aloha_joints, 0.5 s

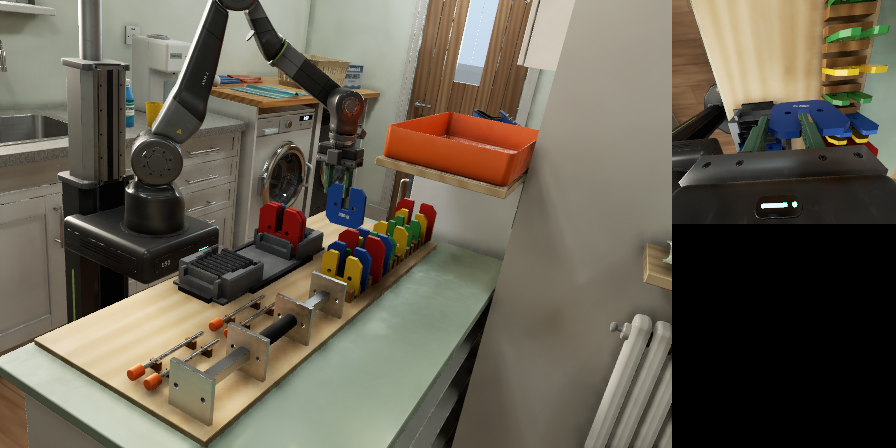R joints -47 28 93 -2 57 138, 418 280 171, 4 0 -100, 100 0 4, 43. Torso joints 517. Base. Camera 1011 -914 573, -41 84 -35, 87 48 14
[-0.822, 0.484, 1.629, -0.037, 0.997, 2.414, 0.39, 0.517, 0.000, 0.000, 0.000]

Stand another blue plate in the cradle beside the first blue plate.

[-0.830, 0.267, 1.923, -0.007, 0.948, 2.405, 0.31, 0.518, 0.000, 0.000, 0.000]
